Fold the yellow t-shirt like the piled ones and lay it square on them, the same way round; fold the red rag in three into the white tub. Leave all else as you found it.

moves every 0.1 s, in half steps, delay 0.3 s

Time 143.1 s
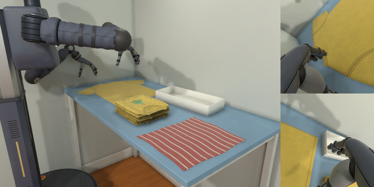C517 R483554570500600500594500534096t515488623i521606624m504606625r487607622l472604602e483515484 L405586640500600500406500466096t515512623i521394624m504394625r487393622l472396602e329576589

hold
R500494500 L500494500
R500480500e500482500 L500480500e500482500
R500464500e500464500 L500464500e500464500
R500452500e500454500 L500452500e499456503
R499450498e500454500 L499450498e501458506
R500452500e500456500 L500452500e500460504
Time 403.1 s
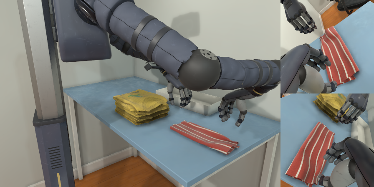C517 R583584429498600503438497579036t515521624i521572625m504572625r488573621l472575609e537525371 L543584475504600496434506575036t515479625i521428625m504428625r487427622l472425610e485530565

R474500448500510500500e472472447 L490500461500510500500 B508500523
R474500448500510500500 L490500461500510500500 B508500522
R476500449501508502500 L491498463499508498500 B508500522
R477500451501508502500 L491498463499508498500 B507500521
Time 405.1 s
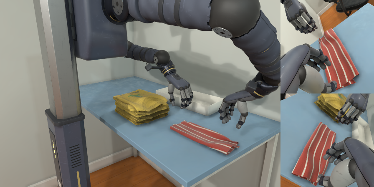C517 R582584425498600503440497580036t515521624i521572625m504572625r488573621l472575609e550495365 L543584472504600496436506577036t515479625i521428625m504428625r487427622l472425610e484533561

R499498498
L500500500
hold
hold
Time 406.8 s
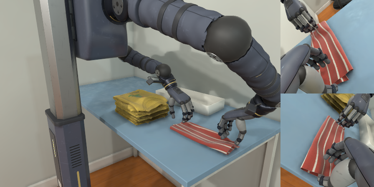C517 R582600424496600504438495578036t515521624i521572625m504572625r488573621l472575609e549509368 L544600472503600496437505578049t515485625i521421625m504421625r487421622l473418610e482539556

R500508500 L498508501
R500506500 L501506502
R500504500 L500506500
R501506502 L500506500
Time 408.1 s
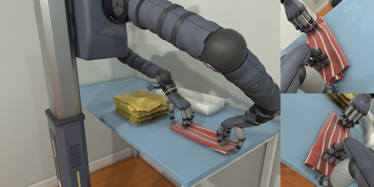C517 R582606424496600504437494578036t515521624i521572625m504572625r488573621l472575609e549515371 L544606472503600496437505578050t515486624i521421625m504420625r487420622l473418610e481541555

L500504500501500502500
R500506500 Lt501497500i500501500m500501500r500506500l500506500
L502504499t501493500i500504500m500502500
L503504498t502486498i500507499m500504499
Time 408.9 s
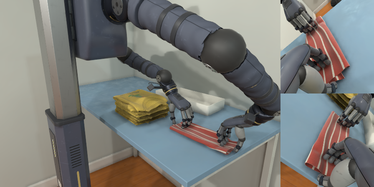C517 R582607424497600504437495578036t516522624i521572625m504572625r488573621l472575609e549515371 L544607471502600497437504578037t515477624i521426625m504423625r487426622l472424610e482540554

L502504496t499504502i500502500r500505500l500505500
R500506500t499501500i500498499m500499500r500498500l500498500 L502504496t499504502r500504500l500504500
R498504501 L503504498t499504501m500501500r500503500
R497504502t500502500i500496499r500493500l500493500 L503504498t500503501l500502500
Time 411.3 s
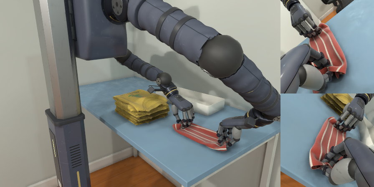C517 R580607427491599511438485577000t516543621i521557625m504557624r488555622l472557609e548518372 L547607468509599489438514577000t516455620i521441624m504441624r487443622l472441610e481543552

Rt503520490i499483493r500499500l500499500
Rm500494498r500499500 Lm501507497
Rl500499500 Lm500508497
R499508498t503521490 Lt502481490
Rr500499500 L500504500t502480490r500501500l500501500
Ri498483493 Li499517494
hold
Rl500499500 L501504502m501508497
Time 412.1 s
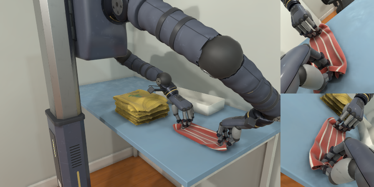C517 R580607427490599512438485577000t516544621i522557625m504557624r488553622l472554609e548519372 L547607468509599489438515577000t516454621i521441625m504443625r487447622l472445610e480543552

Ri498482493m500494497r500499500 Li498517493r500501500l500501500
Lt502479490
hold
R499508498t503521490m500493497 Li499518493
hold
Rr500499500 Lm501508496
Lr500501500
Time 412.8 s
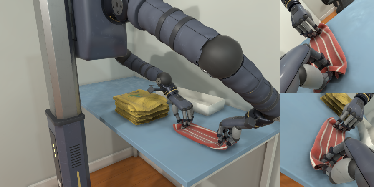C517 R580607427490599512438484577000t515545621i523555625m504557624r488552622l472553609e548519372 L547606468509599488438515577000t516454621i522441626m504443625r487448622l472446610e480543553

R499506498 L500502500t502479489
R499498498 L500496500
R501488497 L500486500
R502480499 L501478502
R501474502t504520490i496484493l500499500 L501474502499498498500
R499470503502498499500 L499470503
R499466503 L499468503
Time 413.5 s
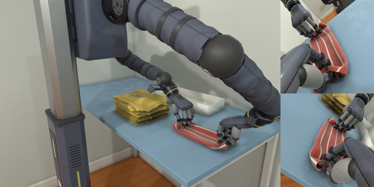C517 R580606427490599512438485577000t514546621i524555625m504557624r488551622l472553609e548517372 L547605468509599489438514577000t517453621i522441626m505444625r487449622l472446610e480542553

R500466504i499483493 L503466505
R501466506m501492497 L501464506
R502462511 L501462509499500498500
R504460514t506521490i499483493r500499500 L502462515
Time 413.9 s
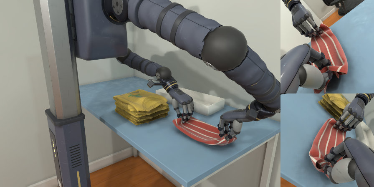C517 R580599427491599512437484576000t512546621i520556625m503557624r488551622l472552609e549513370 L547599468510599488437515576000t517453621i522441626m505444625r487449622l472446610e480541555

R503462520501500502500 L502462518
R504464521 L503464520
R503466524501500502500t505522489i497483493m501491496r500499499l501499500 L503466524497500499500
R502468527 L502470527
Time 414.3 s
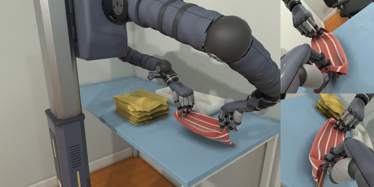C517 R581591429490599512437484576000t513546621i522555625m504557625r488551622l472552609e549508368 L548591470511599488437516576000t517453621i522441626m505444625r487449622l472446610e481538559

R502472529i495484493 L501472528
R503476531501498502500r500499500l500499500 L500476531
R503480531 L501480532
R501484532503500501500i497484493 L501484532499500498500
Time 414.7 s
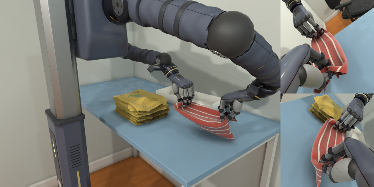C517 R581584434489599513437483576000t514546621i527552625m504557625r488550621l473552609e550506368 L549583475511599487437517576000t517453621i522441626m505444625r487449622l472446610e481534564

R501486532 L500488531
R500488531 L500490531
R501490528i493490495m500489496r500499500 L501490528498498501500
R501492525i493490495 L500492526e493484519
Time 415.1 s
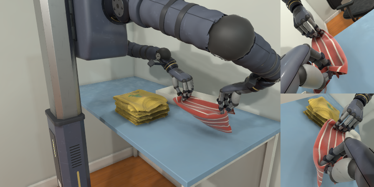C517 R582579441488598514437482576000t512547621i524552625m504558626r488549622l473551609e552508370 L549579482512598486437518576000t517453621i522441626m505444625r487449622l472446610e479531569

R500494523501500502500 L499494522500500500500
R500494519i496487494m502488495 L499494517
Rt509520490i497486493l500499500
R499498503 L499500503
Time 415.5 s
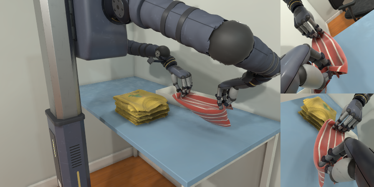C517 R582577447489598514437482576000t510548621i524550625m503558626r487549622l473551609e553511373 L549577488512598486437519575000t517453621i522441626m505444625r487449622l472446610e477528574

L500500500
hold
hold
R500500500
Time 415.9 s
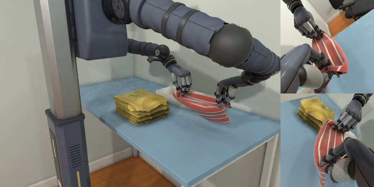C517 R582576450488598514437481575000t510548620i523550625m504559627r487549622l472550609e553512374 L549576490512598486437519576000t517453621i522441626m505444625r487449622l472446610e476527575

hold
hold
hold
hold
hold
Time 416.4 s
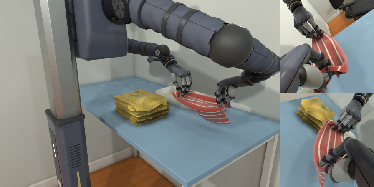C517 R582576450488598515437481575000t510548620i523550625m504559627r487549622l472550609e553512374 L549576490512598486437518576000t517453621i522441626m505444625r487449622l472446610e476526575

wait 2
R501492506 L500492507
R503484512 L500486514
R501480516 L499482517
R500480519 L500480519
R503478520 L501476521
R502478522 L502476522499498498500
R502478527 L501478525
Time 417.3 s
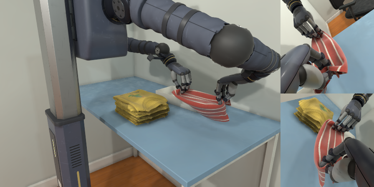C517 R583574452488598514437481575000t510548620i523550625m504559627r487549622l472550609e554513375 L549574493512598486437519576000t517453621i522441626m505444625r487449622l472446610e475525577

R502478529500498500500 L501480528
R501480532 L500482531
R502482534e514504519 L500484533
R502486537 L500486538
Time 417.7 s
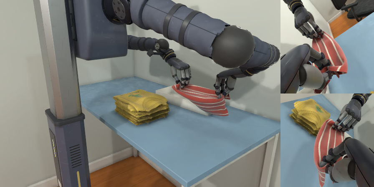C517 R583569457488598515437481575000t510548620i523550625m504559627r487549622l472550609e556514377 L550569497513598485437520575000t517453621i522441626m505444625r487449622l472446610e474522580

R502488541502500499500 L501488539
R500492545 L500492545
R501494547 L499494548
R500496549500498500500 L500498549500498500500
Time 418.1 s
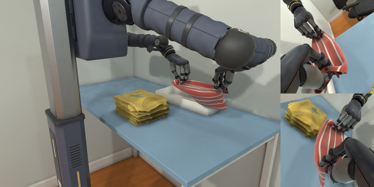C517 R584565465488598514436481575000t510548620i523550625m504559627r487549622l472550609e559515382 L550565505513598485437520575000t517453621i522441626m505444625r487449622l472446610e471518584

R500498549 L500500549
R501500551 L498502550
R501500554 L498502550e478488514
R499500552 L498500550501498502500
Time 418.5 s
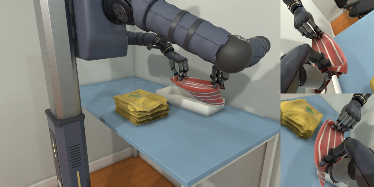C517 R584564475488598515436481574000t510548620i523550625m504559627r487549622l472550609e562520389 L550564515513598485436520574000t517453621i522441626m505444625r487449622l472446610e466516588

R499500552 L499500552
R501500551500498500500 L498502550
R500500549 L499502548
R499500548 L498500546500498500500
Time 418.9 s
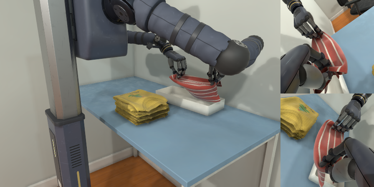C517 R584564486487598515436481574000t510548620i523550625m504559627r487549622l472550609e565523399 L550564526513598486435519574000t517453621i522441626m505444625r487449622l472446610e461514591

R499500548 L498500546
R500502545 L497502544
R500502542 L499504543
R499502540502498499500 L499504540
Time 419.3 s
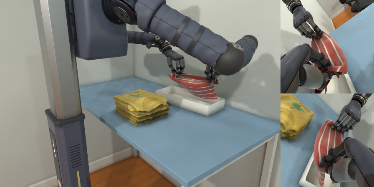C517 R584564497487598514435481573000t510548620i523550625m504559627r487549622l472550609e567525409 L550564537513598486435519573000t517453621i522441626m505444625r487449622l472446610e457514593

R499504540 L498506539
R498506539 L497506537500498500500
R499506536 L498506534
R500506533 L497508533
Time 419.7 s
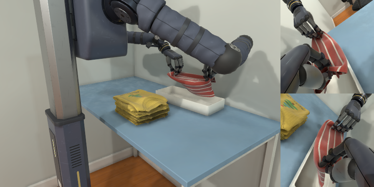C517 R584565507487598515434481573000t510548620i523550625m504559627r487549622l472550609e568527418 L549565546513598486435519573000t517453621i522441626m505444625r487449622l472446610e454514593

R498508532 L497508530
R499508529500498500500 L499508529e495498503
R500508526 L499508524500498500500e495496503
R499508524 L499508524
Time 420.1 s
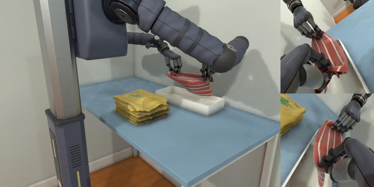C517 R584566515487598515434481573000t510548620i523550625m504559627r487549622l472550609e568527426 L549566554513598486434519573000t517453621i522441626m505444625r487449622l472446610e452515594

R498506520 L498506520
R499502510 L497504511
hold
hold
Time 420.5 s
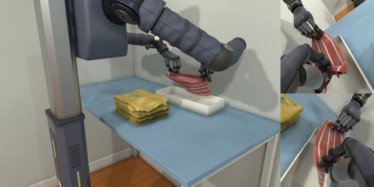C517 R584568521487598514433481572000t510548620i523550625m504559627r487549622l472550609e568527432 L549568560513598486433519572000t517453621i522441626m505444625r487449622l472446610e451515594

R500500500
hold
hold
hold
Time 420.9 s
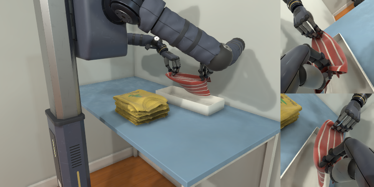C517 R584568522487598514433481572000t510548620i523550625m504559627r487549622l472550609e568528434 L548569561513598486433519572000t517453621i522441626m505444625r487449622l472446610e451515594

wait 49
L500500500
R500504500 L501504502
R500510500 L501510502
R500514500 L500514500
R501514502 L500514500
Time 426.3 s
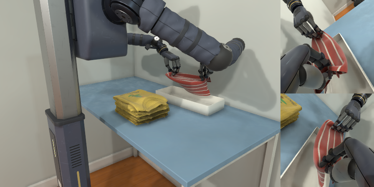C517 R584569522487598514433481572000t510548620i523550625m504559627r487549622l472550609e568528434 L548569561513598486433519572000t517453621i522441626m505444625r487449622l472446610e451515594

R501516502 L500516500
R500518500 L500518500
R500520500 L501518502
R501520502 L501520502
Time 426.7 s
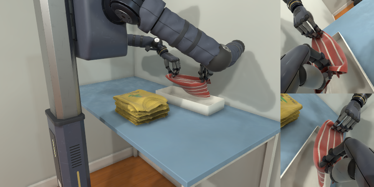C517 R584571523487598514433481572000t510548620i523550625m504559627r487549622l472550609e568528435 L549571561513598486433519572000t517453621i522441626m505444625r487449622l472446610e451516593

R501522502 L501522502
R499524503 L499522503
R501524502 L499522503
R501524502499500498500 L501524502
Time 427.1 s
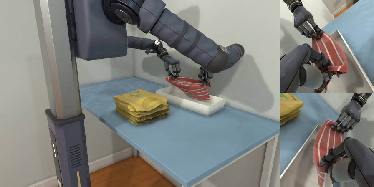C517 R584575523487598514433481572000t510548620i523550625m504559627r487549622l472550609e567530436 L549576561513598486433519572000t517453621i522441626m505444625r487449622l472446610e451518592

R500524500e500500504 L501524502
R500524500 L501524502
R503524501 L501526502
R499526503 L501526502
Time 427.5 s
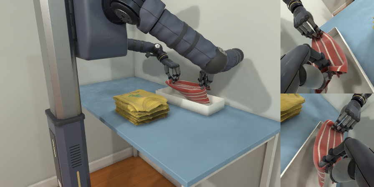C517 R584581523487598514433481572000t510548620i523550625m504559627r487549622l472550609e565531437 L549581562513598486433519572000t517453621i522441626m505444625r487449622l472446610e452521591

R501526502 L500524500
R501524502 L499524503e507506496
R501522502 L501524502
R501524502 L502522503
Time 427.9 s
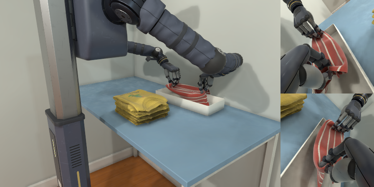C517 R585586524487598514433481572000t510548620i523550625m504559627r487549622l472550609e565532439 L549586562513598486433519572000t517453621i522441626m505444625r487449622l472446610e453524589

R502522503 L501522502
R502520503 L502520503
R504518502 L502520503
R504518502 L502518503
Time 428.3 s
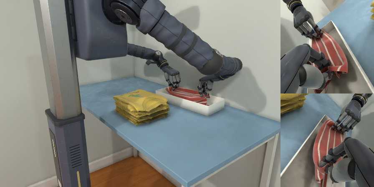C517 R585592524488598514433481572000t510548620i523550625m504559627r487549622l472550609e563533442 L549592563513598486433519572000t517453621i522441626m505444625r487449622l472446610e454526587

R504516502 L503516501
R502514503 L503514501
R503512501 L502512503
R503510501 L502510503
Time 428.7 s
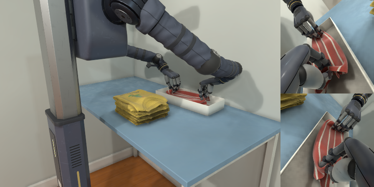C517 R586596525487598514433481572000t510548620i523550625m504559627r487549622l472550609e562533445 L550596564513598486433519572000t517453621i522441626m505444625r487449622l472446610e456528586

R501506502
L500502500
hold
hold
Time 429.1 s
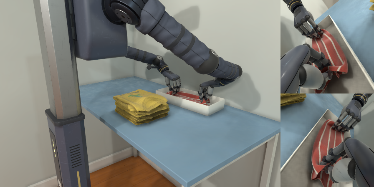C517 R586599525488598514433481572000t510548620i523550625m504559627r487549622l472550609e562533448 L551599564513598486433519572000t517453621i522441626m505444625r487449622l472446610e457529584

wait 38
R499502498 L499502498
R495504496 L499504498
R493506493 L499508498500502500500
R492508491 L500510500
